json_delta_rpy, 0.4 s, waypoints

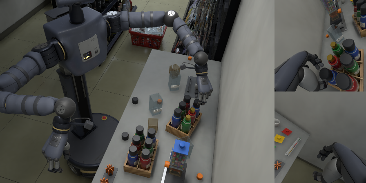R 510 -475 1091, 0 0 -100, 35 -94 0, 38, tips 15 20 125, 23 74 125, 6 74 125, -10 40 66, -22 39 60. L 669 265 979, 0 0 -100, -80 60 0, 37, tips 15 -21 124, 24 -73 125, 6 -73 125, -10 -40 66, -22 -39 59. Base. Camera 1015 -645 1927, -47 54 -70, 75 67 2

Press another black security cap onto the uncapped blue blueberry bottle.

{"right": {"position": {"x": -0.2, "y": -0.2, "z": 0.0}, "grip": 0.39, "thumb": {"thumb_x": 0.1, "thumb_y": 0.1, "thumb_z": 0.0}, "index": {"index_x": 0.0, "index_y": 0.1, "index_z": 0.0}, "middle": {"middle_x": 0.0, "middle_y": 0.1, "middle_z": 0.0}, "ring": {"ring_x": 0.0, "ring_y": 0.0, "ring_z": -0.1}, "little": {"little_x": 0.2, "little_y": 0.0, "little_z": 0.1}}, "left": {"position": {"x": -1.2, "y": -0.3, "z": 5.2}, "rotation": {"roll": 0.1, "pitch": -0.1, "yaw": 0.0}, "grip": 0.14, "thumb": {"thumb_x": 0.1, "thumb_y": -10.5, "thumb_z": 0.0}, "index": {"index_x": 0.0, "index_y": 12.6, "index_z": 0.0}, "middle": {"middle_x": 0.0, "middle_y": 13.1, "middle_z": 0.0}, "ring": {"ring_x": 0.0, "ring_y": 0.0, "ring_z": 0.3}, "little": {"little_x": 0.2, "little_y": -0.2, "little_z": 0.9}}}
